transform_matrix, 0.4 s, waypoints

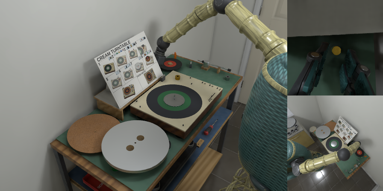R 909 -323 50, 13 35 -93, 94 -34 0, 31. Base. Camera 19 947 1042, 48 -64 -60, -80 -60 -1
matrix: 0.311 0.942 0.131 0.909 0.872 -0.337 0.355 -0.323 0.378 0.004 -0.926 0.050; gripper: 0.031
base: 0.000 0.000 0.000

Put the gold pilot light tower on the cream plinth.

matrix: 0.312 0.941 0.130 0.909 0.869 -0.338 0.360 -0.323 0.383 0.000 -0.924 0.044
